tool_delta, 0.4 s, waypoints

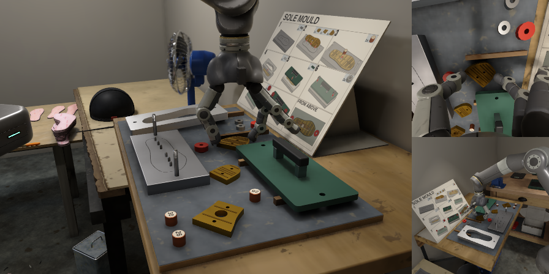R 53 290 759, 0 100 0, 99 0 16, 59, tips 0 -43 176, 30 122 160, 0 40 178, -30 123 159. Base. Camera 332, -1 36 93, 100 3 0

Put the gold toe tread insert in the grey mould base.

R500500500500500500489t500507500i500503497m500494500r500502498 B500500500
